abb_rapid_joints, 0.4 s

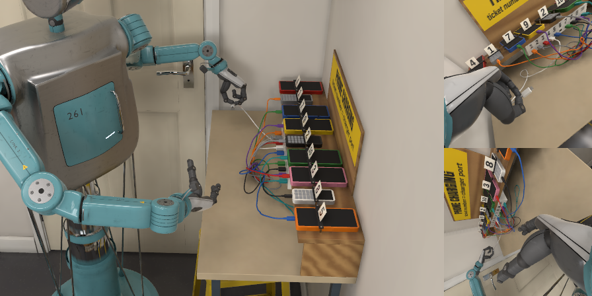R joints 55 7 -64 56 -60 63 -124, 433 124 201, -59 78 21, 35 48 -80, 96, tips 15 -12 123, 21 106 124, 4 106 125. L joints -47 22 66 108 73 -61 -10, 143 598 110, 13 -18 -97, -83 -56 0, 0, tips 16 -38 106, 19 -52 108, 7 -44 67. Torso joints 417. Base. Camera 1227 -711 1072, -54 62 -56, 75 66 0
T_ROB_R: MoveAbsJ [54.6,7.3,-64.0,56.4,-59.5,62.7,-124.3], vmax, fine, tool0;
T_ROB_R: g_MoveTo 96.0;
T_ROB_R: Set_thumb [15.1,-12.0,123.1];
T_ROB_R: Set_index [21.2,105.7,124.2];
T_ROB_R: Set_middle [4.1,106.3,125.3];
T_ROB_L: MoveAbsJ [-47.3,22.0,66.4,107.9,72.8,-61.0,-10.2], vmax, fine, tool0;
T_ROB_L: g_MoveTo 0.0;
T_ROB_L: Set_thumb [16.4,-38.3,106.3];
T_ROB_L: Set_index [19.0,-51.9,108.3];
T_ROB_L: Set_middle [6.9,-44.0,67.0];
Set_torso [416.6];
Set_base [0.0,0.0,0.0];

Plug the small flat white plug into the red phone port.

T_ROB_R: Set_thumb [15.0,-12.0,123.1];
T_ROB_L: MoveAbsJ [-42.6,19.7,69.6,114.3,50.6,-64.3,24.0], vmax, fine, tool0;
T_ROB_L: g_MoveTo 0.3;
T_ROB_L: Set_thumb [19.3,-52.9,97.8];
T_ROB_L: Set_index [22.0,-38.4,98.9];
T_ROB_L: Set_middle [6.9,-44.0,65.2];
Set_base [0.1,-0.1,0.0];
